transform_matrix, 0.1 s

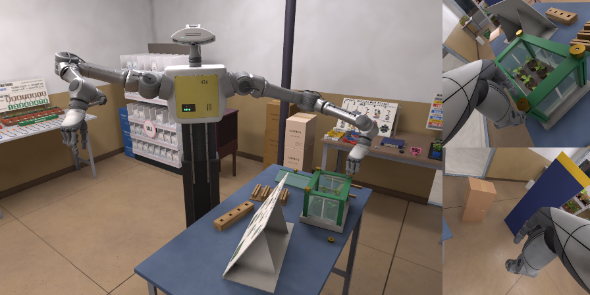R 521 -452 441, 0 0 -100, 98 -21 0, 21, tips 14 24 134, 17 77 136, 7 47 80, -11 43 71. L 376 729 184, 0 0 -100, -68 73 0, 20, tips 14 -25 134, 17 -76 136, 7 -47 80, -11 -44 71. Base. Camera 1614 0 851, -93 7 -37, 9 100 -2
right matrix: 0.210 0.978 0.003 0.521 0.978 -0.210 -0.002 -0.452 -0.002 0.004 -1.000 0.441; gripper: 0.021; thumb: 0.014 0.024 0.134; index: 0.017 0.077 0.136; middle: 0.007 0.047 0.080; ring: -0.011 0.043 0.071
left matrix: -0.733 -0.681 -0.003 0.376 -0.681 0.733 -0.003 0.729 0.004 0.000 -1.000 0.184; gripper: 0.020; thumb: 0.014 -0.025 0.134; index: 0.017 -0.076 0.136; middle: 0.007 -0.047 0.080; ring: -0.011 -0.044 0.071
base: 0.000 0.000 0.000

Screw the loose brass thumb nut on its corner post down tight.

right matrix: 0.211 0.978 0.003 0.521 0.978 -0.210 -0.004 -0.452 -0.003 0.004 -1.000 0.441; index: 0.016 0.077 0.135
left matrix: -0.415 -0.910 0.004 0.375 -0.910 0.415 0.000 0.729 -0.002 -0.004 -1.000 0.185; thumb: 0.015 -0.025 0.134; index: 0.016 -0.076 0.136; middle: 0.007 -0.047 0.079
base: 0.000 0.000 0.001
